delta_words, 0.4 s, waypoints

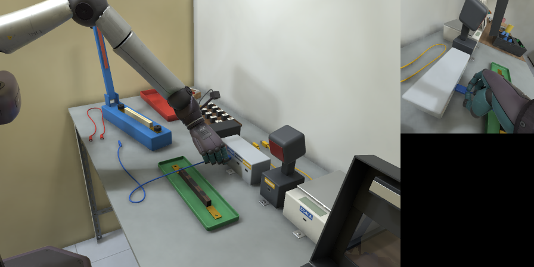R 63 551 884, 28 95 16, 47 1 -88, 0, tips 17 43 107, 18 59 108, 6 43 69, -10 41 61, -22 40 56. Base. Camera 583, 0 46 89, 100 0 0

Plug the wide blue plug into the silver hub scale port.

R right 1 tipaway 0 open 8t501485501i499503500m500499504r500500504l501499504
